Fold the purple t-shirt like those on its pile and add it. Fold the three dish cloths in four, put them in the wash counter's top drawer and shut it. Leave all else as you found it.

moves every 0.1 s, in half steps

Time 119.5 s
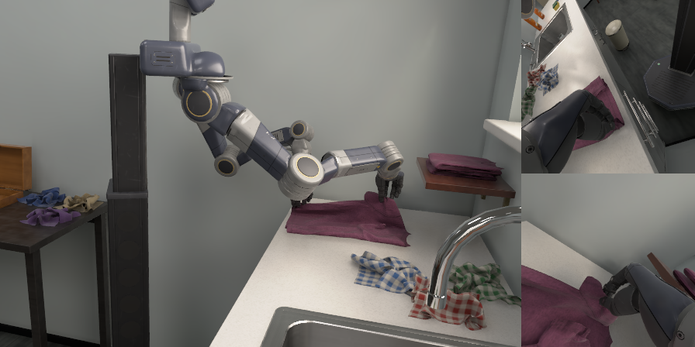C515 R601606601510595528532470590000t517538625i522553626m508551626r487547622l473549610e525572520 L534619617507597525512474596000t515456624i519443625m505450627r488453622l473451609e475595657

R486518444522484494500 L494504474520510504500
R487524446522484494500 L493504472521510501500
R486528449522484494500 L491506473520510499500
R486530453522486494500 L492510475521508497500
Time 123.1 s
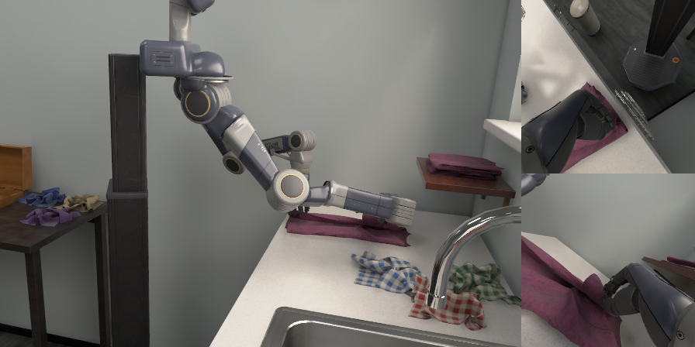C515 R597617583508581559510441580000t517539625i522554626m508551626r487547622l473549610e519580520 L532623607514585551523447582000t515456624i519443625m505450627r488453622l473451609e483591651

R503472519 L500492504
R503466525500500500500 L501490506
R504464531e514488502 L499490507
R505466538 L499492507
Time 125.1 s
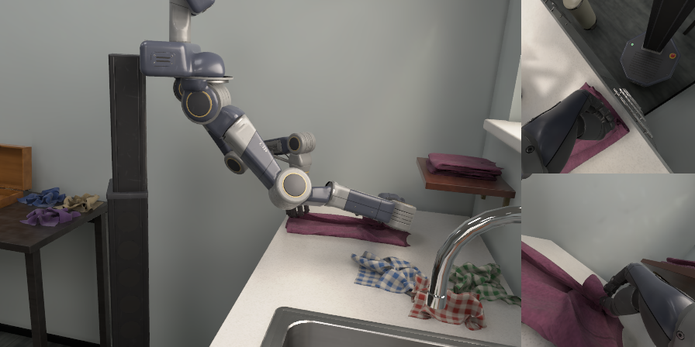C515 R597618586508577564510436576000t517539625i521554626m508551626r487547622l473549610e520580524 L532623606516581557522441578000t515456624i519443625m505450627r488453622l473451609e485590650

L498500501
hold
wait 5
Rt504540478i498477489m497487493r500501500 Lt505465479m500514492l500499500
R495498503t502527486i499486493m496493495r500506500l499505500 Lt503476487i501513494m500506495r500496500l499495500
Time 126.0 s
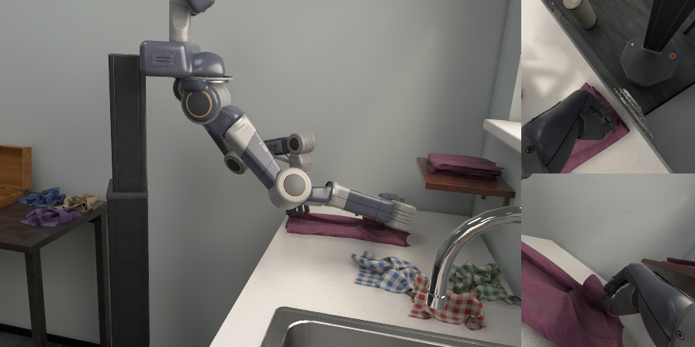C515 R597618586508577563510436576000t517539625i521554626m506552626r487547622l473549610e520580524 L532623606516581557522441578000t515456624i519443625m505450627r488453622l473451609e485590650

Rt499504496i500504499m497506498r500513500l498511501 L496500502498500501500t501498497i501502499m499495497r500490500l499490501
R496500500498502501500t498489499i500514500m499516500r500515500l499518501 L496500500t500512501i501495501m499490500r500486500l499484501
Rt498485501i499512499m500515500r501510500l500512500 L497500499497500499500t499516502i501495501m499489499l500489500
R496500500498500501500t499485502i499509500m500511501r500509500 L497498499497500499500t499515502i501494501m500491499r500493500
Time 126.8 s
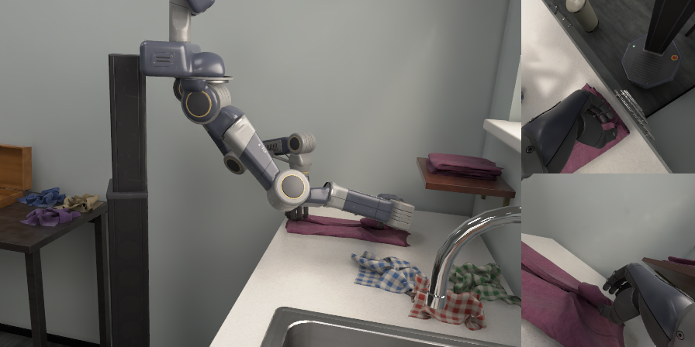C515 R597619586508578562511438577026t515526624i521567626m504567625r487567622l473569609e519581523 L532624606515582555522443579018t515470624i521437625m504437625r487437622l472435609e484591650

L496498502t500499500
L498498501
hold
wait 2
R495498498496500500500 L497500499497500499500
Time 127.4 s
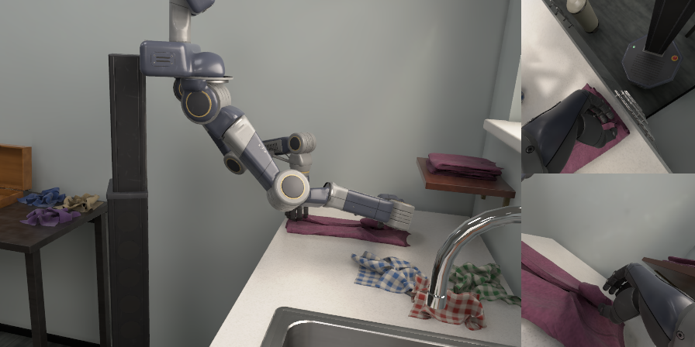C515 R597619586508578562511438577026t515527624i521567626m504567625r487567622l473569609e519581523 L532624606515583554522444580017t515469624i521437625m504437625r487437622l472435609e484591650

R493500495492500502500e498494487 L496500497494500501500
R488502488487502502500 L496500493490500503500
R483502479483502502500 L496498487486500503500
R478500473477502502500 L496498482480500505500
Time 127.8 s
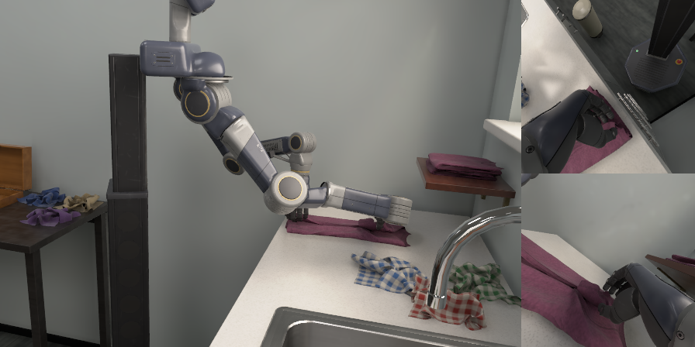C515 R595620582508584554512445583026t515527624i521567626m504567625r487567622l473569609e517581518 L532624603514587548523450583017t515469624i521437625m504437625r487437622l472435609e483591650

R474498466473504504500 L495498480476500505500
R471496459473508504500 L496496478476496505500
R471492454474510506500 L495490476476494505500
R472488456476514505500 L494480478478492506500
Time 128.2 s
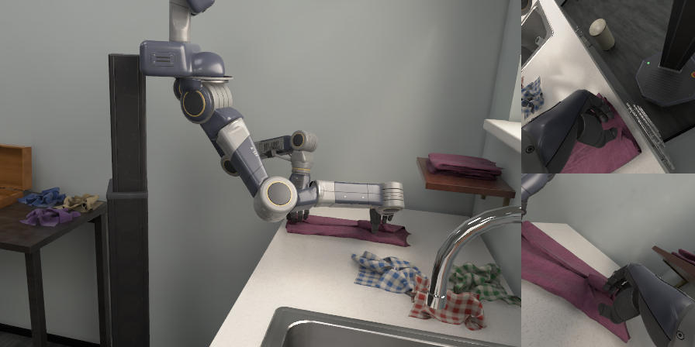C515 R590620573507593536519463591026t515527624i521567626m504567625r487567622l473569609e511583510 L531623598509594532523467592017t515469624i521437625m504437625r487437622l472435609e481593650

R474484461480516505500e473500462 L497474484480488505500
R479480475485520505500 L498472492483480502500
R484478486489524505500 L498472501487474500500
R486476494493524504500 L500474504488472499500
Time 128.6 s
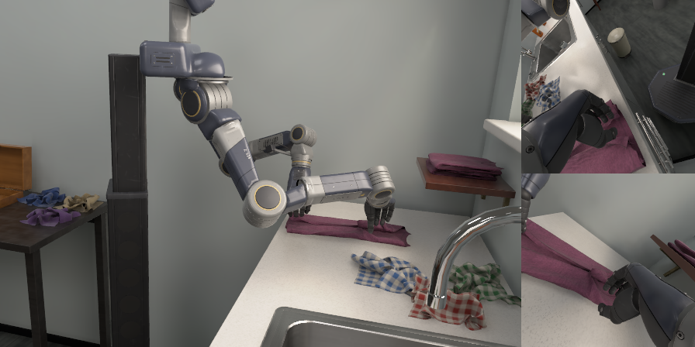C515 R586616566508597523534475591026t515527624i521567626m504567625r487567622l473569609e504584503 L531618595503598520510479597017t515469624i521437625m504437625r487437622l472435609e479594650

R488476495493526504500 L500474504488470497500
R488474495494526505500 L499472503488470499500
R491470495494526505500 L499470503490470498500
R491466495492526506500 L498470505490470498500
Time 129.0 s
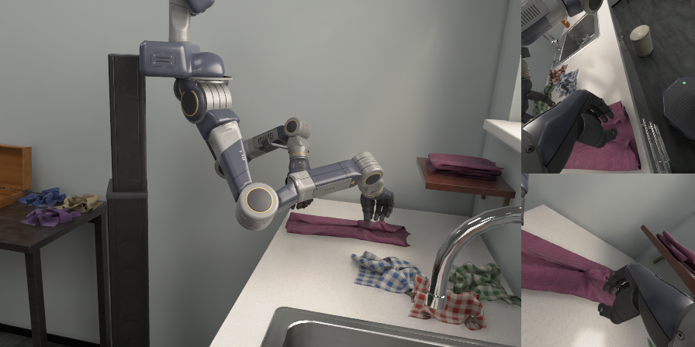C515 R584611564509598517552481583026t515527624i521567626m504567625r487567622l473569609e500585501 L531612595501599512488488598017t515469624i521437625m504437625r487437622l472435609e475596650

R492464497491526504500 L499470507488470499500
R493462499493526504500e508484489 L499468507488472499500
R494464501494524505500 L498468505490472498500
R495468503494520505500 L498472505492476497500
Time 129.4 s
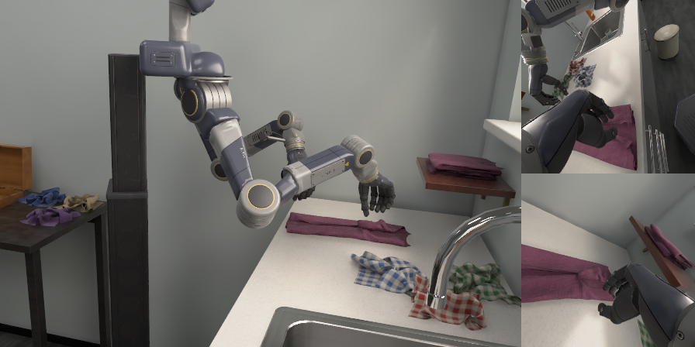C515 R583603563508599509568488573026t515527624i521567626m504567625r487567622l473569609e502582499 L531605596500600504466496594017t515469624i521437625m504437625r487437622l472435609e472598650

R496472502495516503500 L498478505493482499500
R498478501496512502500 L498484505496486500500
R499486503498508501500 L499490503497492499500
R496494502
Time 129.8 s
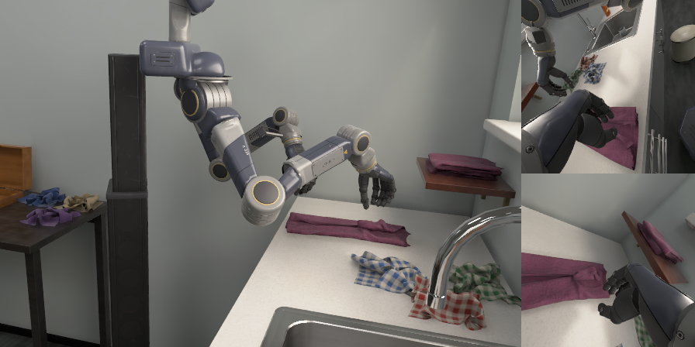C515 R583599563507600506575491566026t515527624i521567626m504567625r487567622l473569609e504580498 L531601596500600500456500590017t515469624i521437625m504437625r487437622l472435609e471599650

R496496502
L496498500500500500500
hold
hold
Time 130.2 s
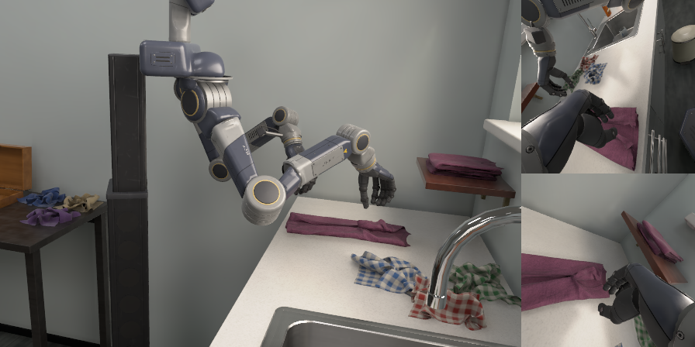C515 R583598563507600506575491566026t515527624i521567626m504567625r487567622l473569609e504580498 L531601596500600500456500590017t515469624i521437625m504437625r487437622l472435609e471599649

B499500499
B495502490
B486505475
B476509458
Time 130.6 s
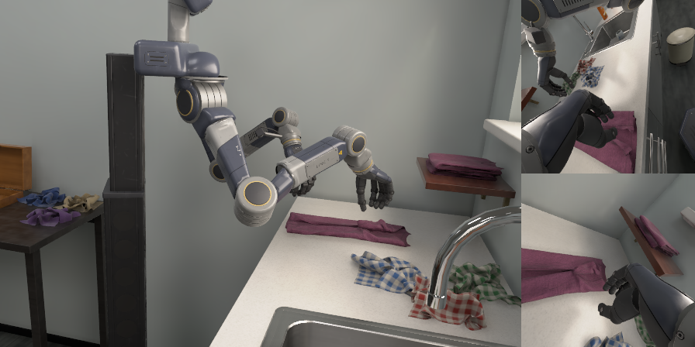C515 R578599556506600505578492562026t515527624i521567626m504567625r487567622l473569609e498580496 L529602592500600500460500592017t515469624i521437625m504437625r487437622l472435609e470599648

B469513445
B465515438
B465514437
B468513442
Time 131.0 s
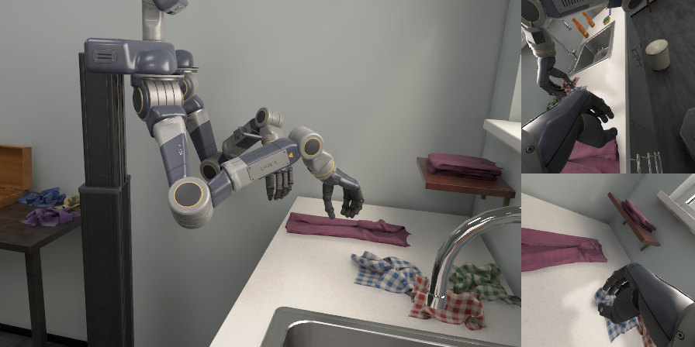C515 R552598533508600504588491547026t515527624i521567626m504567625r487567622l473569609e466580489 L510601577501600500478500598017t515469624i521437625m504437625r487437622l472435609e465599644

B474511453
B483507469
B493503486
hold
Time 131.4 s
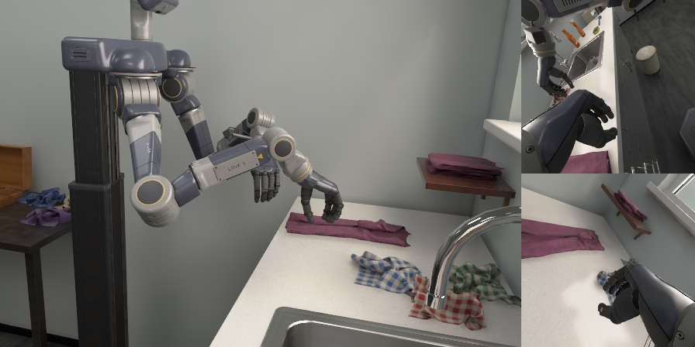C515 R541598525508600503591491539026t515527624i521567626m504567625r487567622l473569609e447580487 L503601572501600500486500599017t515469624i521437625m504437625r487437622l472435609e462598641

hold
hold
hold
hold
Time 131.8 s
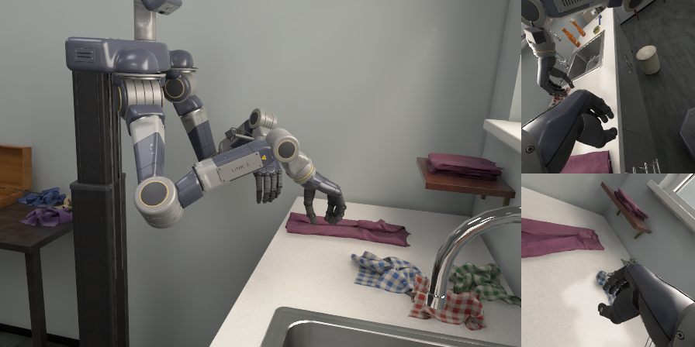C515 R542599525508600503591491540026t515527624i521567626m504567625r487567622l473569609e448580487 L504601572500600500486500599017t515469624i521437625m504437625r487437622l472435609e463599641

hold
hold
hold
hold
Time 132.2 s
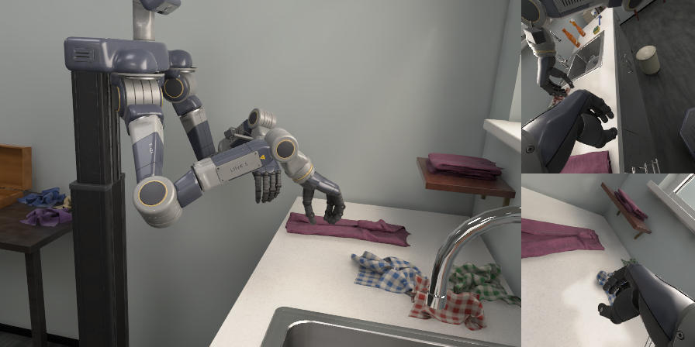C515 R542599525508600503591491540026t515527624i521567626m504567625r487567622l473569609e447580487 L503601572500600500486500599017t515469624i521437625m504437625r487437622l472435609e462599641

hold
R496488502e502490499 L496490502e500490500
R496472502e502474499 L496474502e500474500
R496458502e503460501 L496458502e502460499
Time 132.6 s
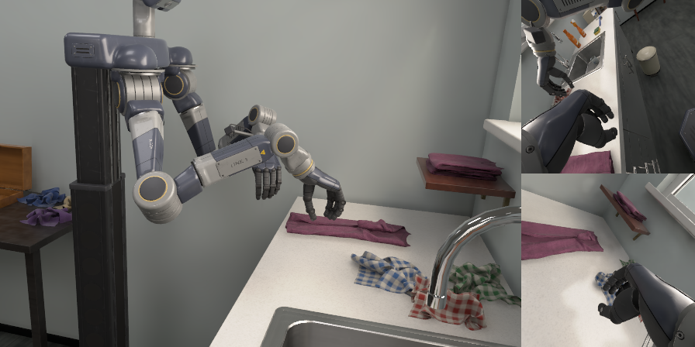C515 R542594525508600503591491540026t515527624i521567626m504567625r487567622l473569609e448577487 L503597572500600500486500599017t515469624i521437625m504437625r487437622l472435609e462596641

R497450504e504456500 L497450504e504454500
R499450503e506454499 L499450503e506454499
R499454503e504456498 L499456503e504458498
R498466501e499462503 L496468502e496462500
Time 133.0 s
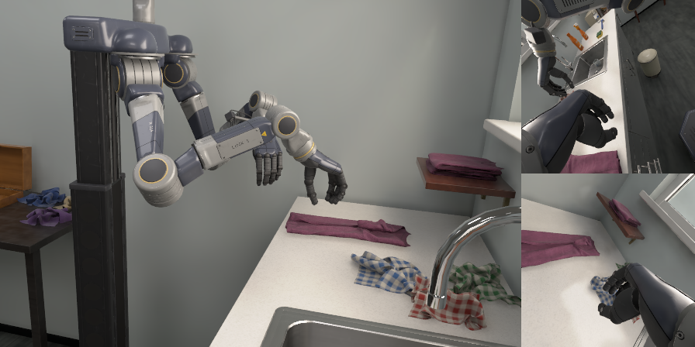C515 R542584525508600503591491540026t515527624i521567626m504567625r487567622l473569609e448568487 L503587572501600500486500599017t515469624i521437625m504437625r487437622l472435609e463586641

Re497478504 L496484502e495476503
hold
R497500504
hold
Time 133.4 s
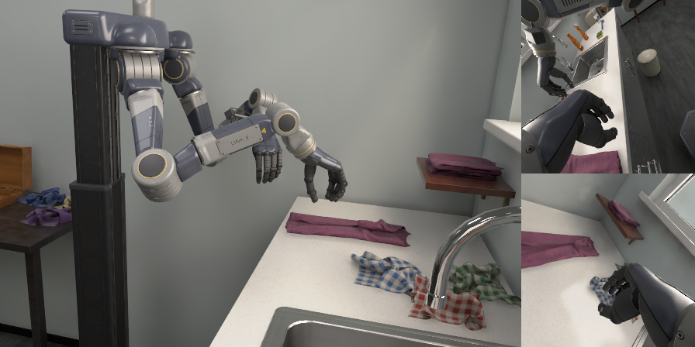C515 R542584525508600503591491539026t515527624i521567626m504567625r487567622l473569609e447565488 L503586572500600500486500599017t515469624i521437625m504437625r487437622l472435609e462583642

L499498503
Rt500497500i500503500m500503500r500503500l500503500 Lt500503500i500497500m500497500r500497500l500497500
R495498507t500495500i500505500m500505500r500505500l500505500 L503500510500498500500t500509500i500491500m500491500r500491500l500491500
R494500514 L508500521500496500500t500509500
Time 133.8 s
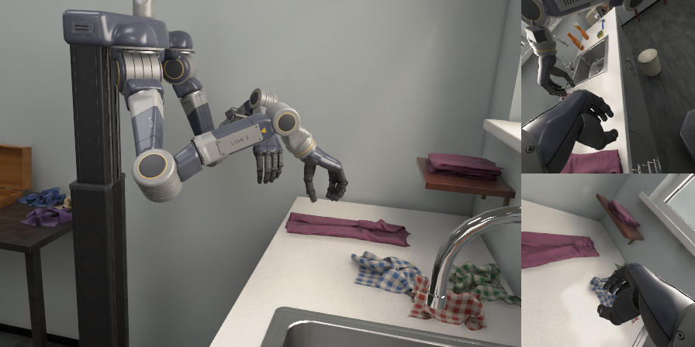C515 R542584525508600503591491540033t515523624i521570626m504571625r487571622l473573609e447565488 L504586573500600500485500599028t515474625i521432625m504431625r487431622l472429609e462584642

R491504527 L517502539500492500500
R489510537499500503500 L526506554500490500500
R486514549497500504500 L536512569500486500500
R483518560497502504500 L543516579500482500500
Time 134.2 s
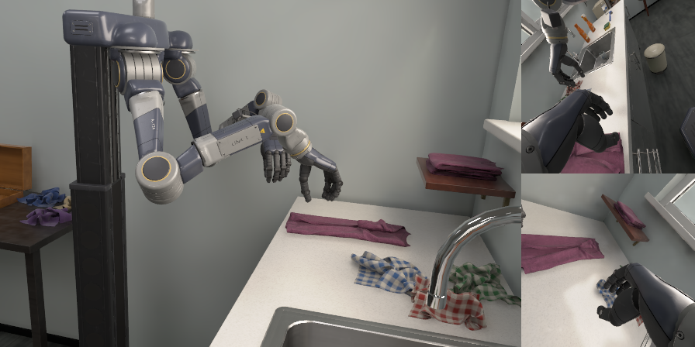C515 R539586534506600503592493539035t515522624i521572626m504572625r487572622l473574609e448567490 L511588585500600500476500597035t515478624i521428625m504428625r487428622l472426609e459585645

R482522564499502503500 L546518580500480500500
R484524563499500503500e513510518 L543520575500478500500
R486526562497500504500 L541522567500478500500
R487528564497502504500 L540524558500480500500
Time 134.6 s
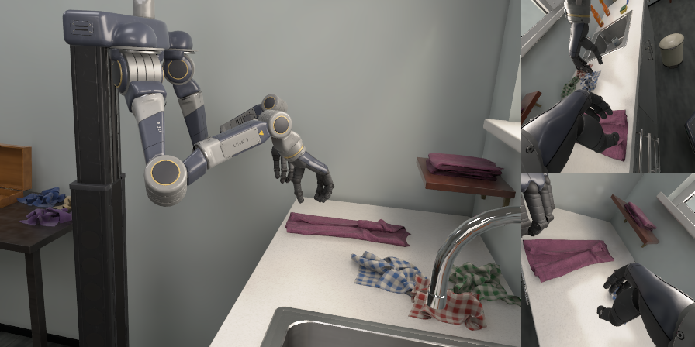C515 R536592547504600501592496539035t515522624i521572626m504572625r487572622l473574609e450570494 L521593601500600499460500592035t515478624i521428625m504428625r487428622l472426609e456586648

R487530564500502504500 L537526549502480499500
R489530563500500504500 L533528540502480499500
R491532563499500503500 L527528529500480500500
R491532563499500503500 L525528519500480500500
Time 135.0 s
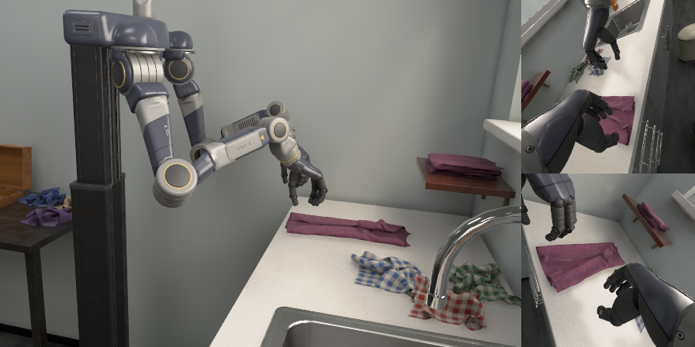C515 R534599561501600500592499538035t515522624i521572626m504572625r487572622l473574609e454573501 L528600608499600500447500585035t515478624i521428625m504428625r487428622l472426609e453587649

R493532568e525504528 L525530510499484498500
R496534573e528502531 L526534503501488497500
R494538574e527504536 L525538501502490499500
R495540572 L522540500500490500500
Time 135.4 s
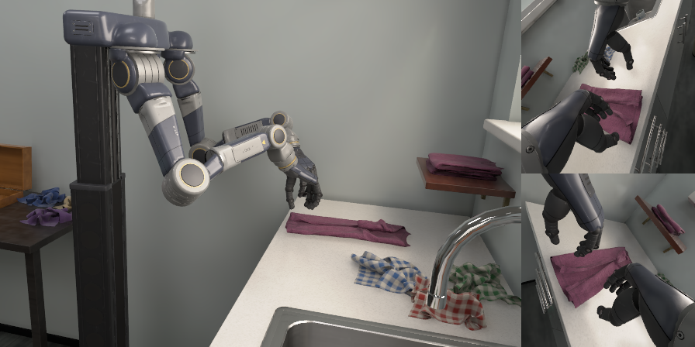C515 R533608577500600500592500538035t515522624i521572626m504572625r487572622l473574609e459574507 L534608609500600500439500579035t515478624i521428625m504428625r487428622l472426609e452587649

R497544557 L517542498499490498500
R498546537 L511548499499492498500
R497546517 L502548499500496500500
R495544504 L497544499
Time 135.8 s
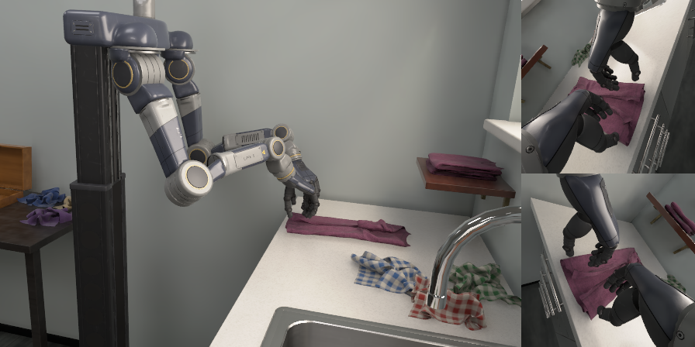C515 R533618584500600500592500538035t515522624i521572626m504572625r487572622l473574609e460576513 L536618609500600500435500576035t515478624i521428625m504428625r487428622l472426609e450588648

R497534499 L497534499
R497522499 L497522499
R500510500 L498510501
hold
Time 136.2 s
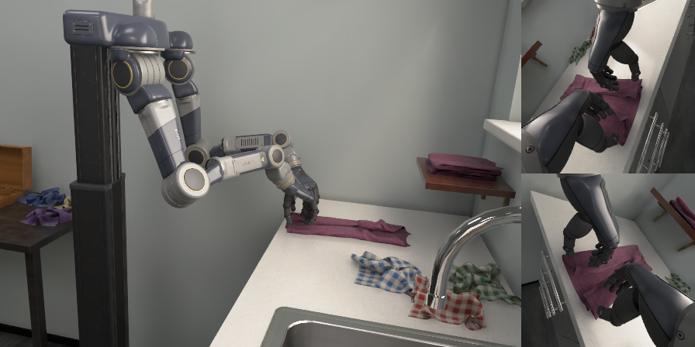C515 R533622584500600500592500538035t515522624i521572626m504572625r487572622l473574609e458578514 L536623609500600500436500577035t515478624i521428625m504428625r487428622l472426609e449588648

hold
R497498499
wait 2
R497500499 L499498498
R498500496 L498498496
hold
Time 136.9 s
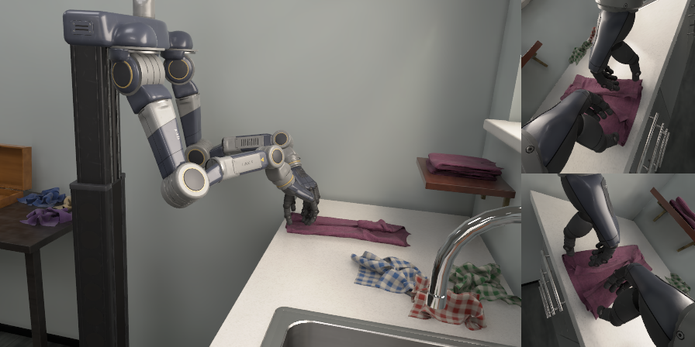C515 R533622584500600500592500538035t515522624i521572626m504572625r487572622l473574609e457578514 L537622609500600500436500576035t515478624i521428625m504428625r487428622l472426609e449588648

hold
hold
R498504501 L498504501
R498510501498502501500 L498510501
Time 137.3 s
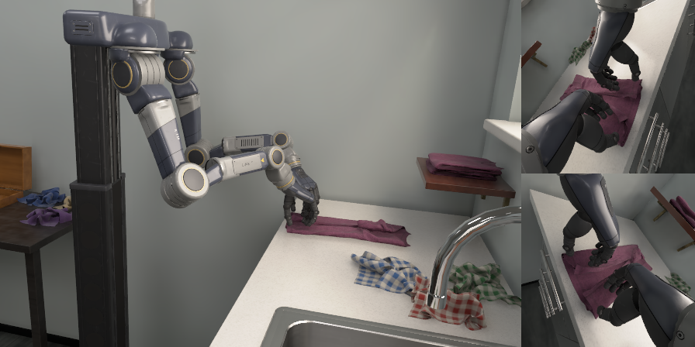C515 R533623584500600500592500538035t515522624i521572626m504572625r487572622l473574609e457578514 L536623609500600500436500577035t515478624i521428625m504428625r487428622l472426609e449588648

R498516501 L500514500
R500516500e504498498 L500516500
R500514500 L499516498500498500500
R500512500 L497512499
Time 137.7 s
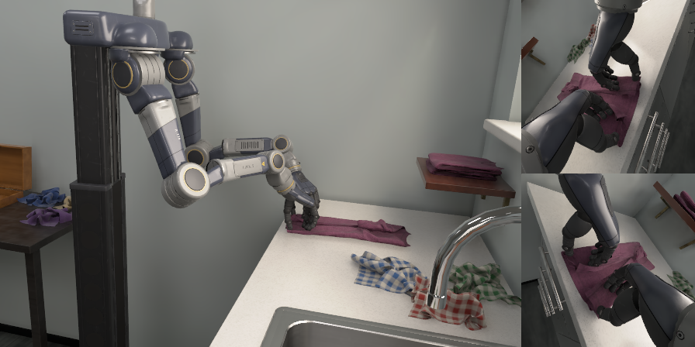C515 R534627584500600500593501537035t515522624i521572626m504572625r487572622l473574609e458578514 L537627609500600500435500576035t515478624i521428625m504428625r487428622l472426609e448588648

R498506501 L497506499
L498502501
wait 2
Li499499500m500499500
hold
R498502501m499500500 L498502501
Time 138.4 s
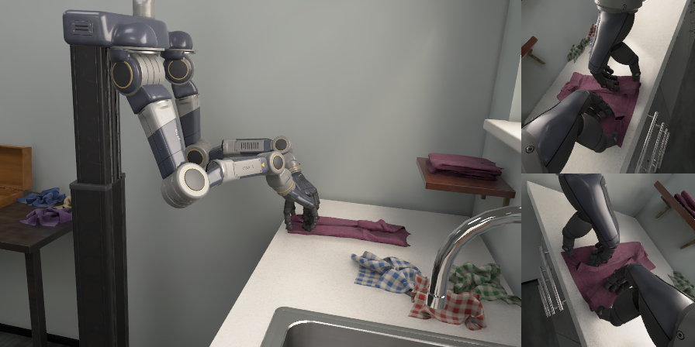C515 R534627584500600500593500537035t515522624i521572626m504572625r487572622l473574609e458578515 L537627609500600500435500576035t515478624i521428625m504428625r487428622l472426609e448588648

R498504501 L498504501
hold
R497504499i500501499m500501500 L498506501i500499500
hold
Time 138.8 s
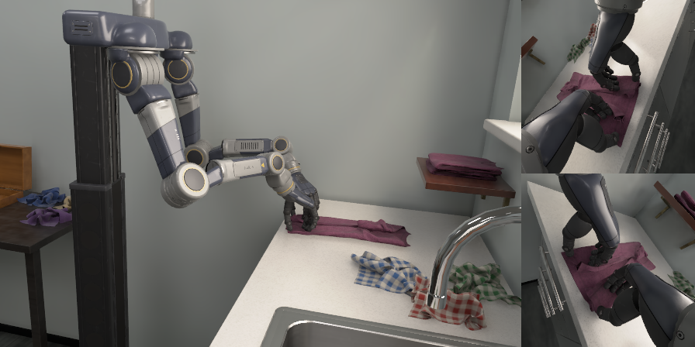C515 R534628584500600500593500537035t515522624i521572625m504572625r487572622l473574609e457578515 L537627609500600500435500576035t515478624i521428625m504428625r487428622l472426609e448588648

Ri500501500 Li501499500m500499501
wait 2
R497504499t500505500i500497500m500496500r500495500l500495500 L497506499t500495500i500504500m500505500r500505500l500505500
Ri500496500 L497508499
R497506499t500505500m500496500r500495500l500495500 Lt500495500i500504500m500505500r500505500l500505500
Rt500505500i500496501m500496501r500495500l500495500 Lt500495500i500504500m500505500r500505500l500505500
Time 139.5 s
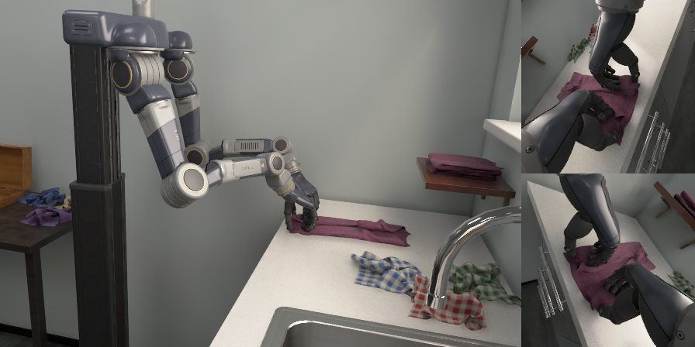C515 R534628584500600500593500538028t515526624i521569625m504568625r487567622l472569609e457578515 L537627609500600500435500576028t515475624i521431625m504433625r487433622l472431609e448588648

Rm500496501r500495500l500495500 Li500504500m500505500r500505500l500505500
R497506499t500505500i500495500m500496500r500495500l500495500 Lt500495500i500504500m500505500r500505500l500505500
R497506499498500501500t500504500i500493500m500495500r500495500l500495500 Lt500495500i500504500m500505500r500506500l500505500
Rt500504500i500493500m500495500r500495500l500495500 Lt500495500i500504500m500505500r500506500l500505500
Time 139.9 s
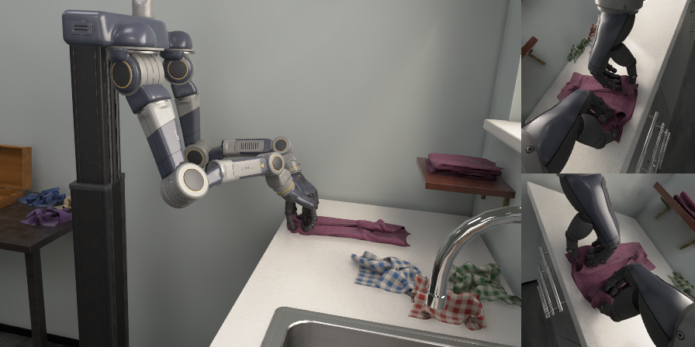C515 R534628584501600500593499538018t515531625i521565626m504564625r487561622l472563609e457578515 L537627609500600500435500576019t514470625i521435625m504438625r487439622l472437609e448588648

R497508499t500505500i500493500m500495500r500494500l500495500 Lt501494500i500505500m500505500r500506500l500505500
Rt500505500i500492499m500495500r500494500l500495500 L496510502t501494500i500505500m500505500r500506500l500505500
R496508497t500505500i500492499m500495500r500494500l500495500 Lt500494500i500505500m500505500r500506500l500505500
Rt500506500i500492499m500495500r500494500l500495500 L496508502t500494500i500506500m500506500r500506500l501505500
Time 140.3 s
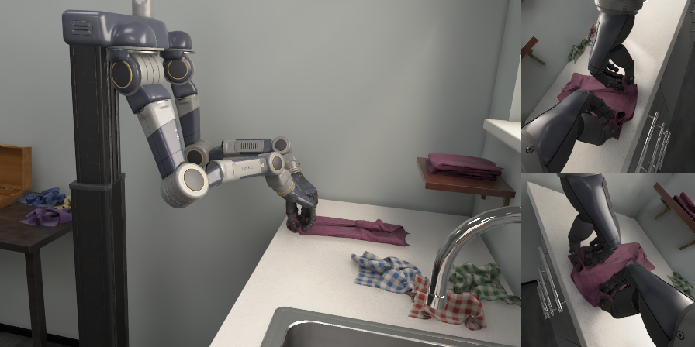C515 R534628584501600500593499538007t515536625i521557626m504558625r487554622l472557609e457578515 L537627608500600499435501576009t515465625i521440626m504442626r487447622l472444609e448588648

Rt500506500i500493500m500495500r500494500l500495500 Lt500493500i500506500m500506500r500506500l501505500
Rt500507499i500498499m500495500r500495500l501495500 Lt500493499i500507499m500507499l500505500
Rt500509499m500494500l501496500 L497510504t500491499i499508499m500502499l500504500
Rt500505499i500498499m500498500 Li499507499l500503500
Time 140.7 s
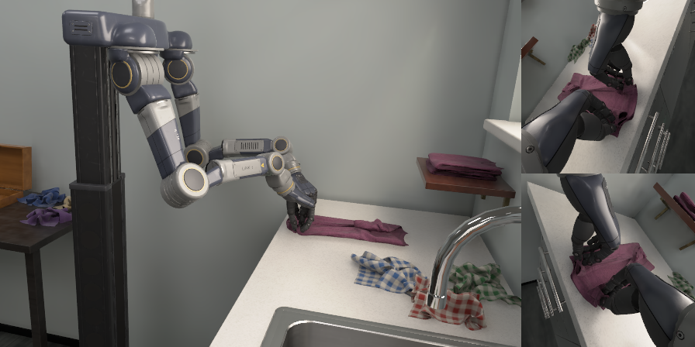C515 R534627584501600500593499538002t515538626i521556626m503554626r487548622l473550609e457578515 L537627608500600499435501576000t515461626i521445626m504447626r487453622l472450609e448588648

Rt501519493i499487496m501495497 Lt500497499i500507499
Rt503533484i498479492m501491495l500499500 Lt501489495i499508497m500505498
Rt505543475i497473488m501487493 Lt503473488i498515493m501509496
Lt505460478i498521489m501512494
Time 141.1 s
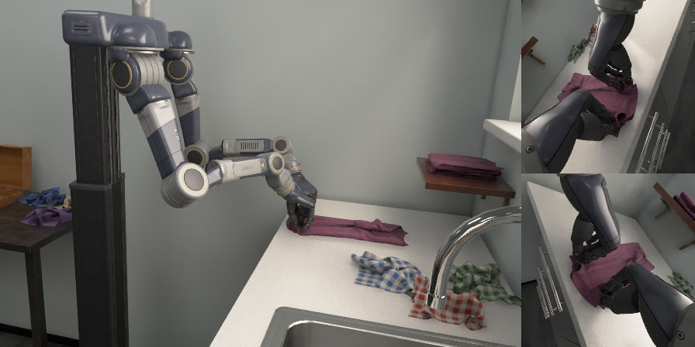C515 R534627584501600500593499538000t516539626i523554626m503555626r487547622l473549609e458578515 L537627608500600499435501576000t515461625i521448626m504449625r487453622l472451609e448588648

Lt506456475i498523488m501511494
hold
Lt506459476
R496506497 Li497524488
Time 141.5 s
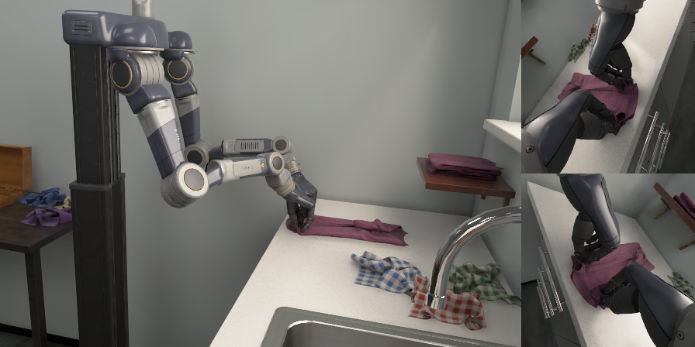C515 R534627584501600500593499538000t515539625i522554627m503555626r487547622l473549609e458578515 L537627609500600499435501576000t516457624i522446626m504449625r487453622l472451609e448588648

hold
R496508497
L496510500
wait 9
R495500498 L494502501
R493492499 L492494502
R487476502 L488478503502502499500t505461477
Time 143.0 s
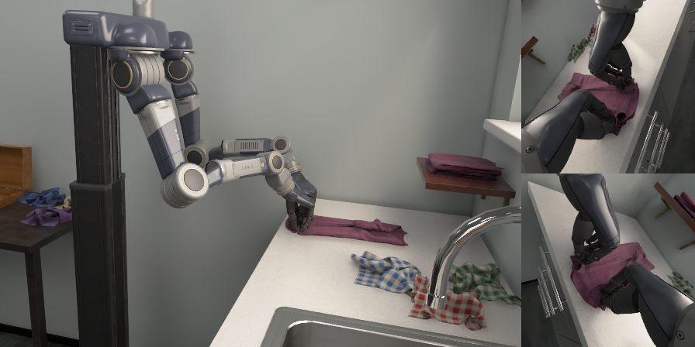C515 R534627584500600499593500538000t515539625i522554627m503555626r487547622l473549609e457578515 L536627609500600500435500576000t516456624i522446626m504449625r487453622l472451609e448589648

R481460507501500502500 L483462506502502499500
R475456508 L477454507
R471456510 L470456508
R468460511 L469460509
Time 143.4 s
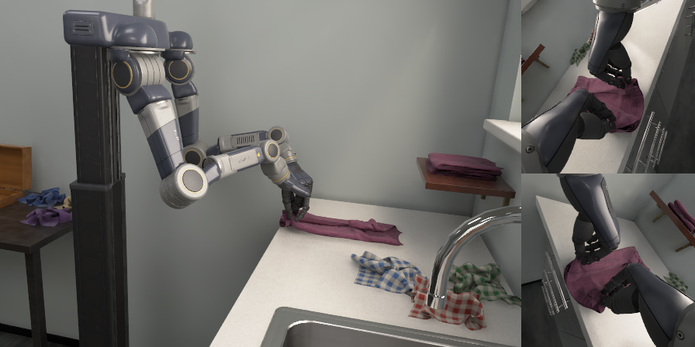C515 R529618586499600500593501538000t515539625i522554627m503555626r487547622l473549609e457579514 L532618610500600500436500577000t516456624i522446627m504448625r487453622l472451609e445589647

R465462510 L467462510
R463464511e499498498 L463466511501500502500
R458466514e499498498 L459466511
R453468514 L455468513
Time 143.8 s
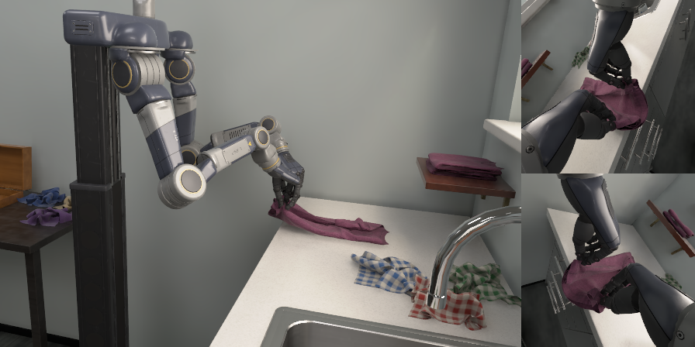C515 R521610588499600500593501538000t515539625i522554627m503555626r487547622l473549609e455579514 L524610613500600501435499576000t516456624i522446627m504448625r487453622l472451609e441590647

R451470513 L453470514
R447474515 L449474514
R445476516 L446476513
R445480516 L446480513
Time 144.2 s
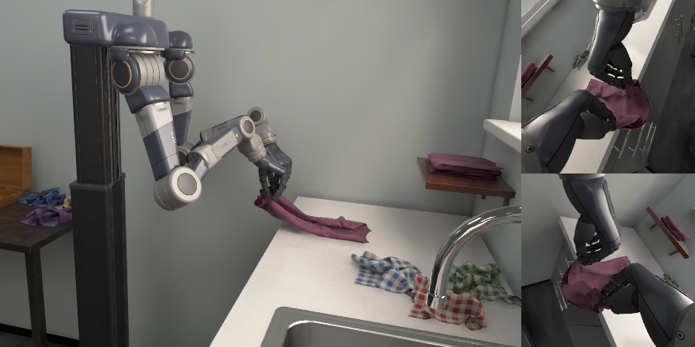C515 R510604591500600500593500537000t515539625i522554627m503555626r487547622l473549609e452581516 L514605616500600501435500576000t516456624i522446627m504448625r487453622l472451609e433590646

R449486514e490506507 L451486513
R461492510e495504503 L462492510
R476494505 L476496505
R487498502 L490498503
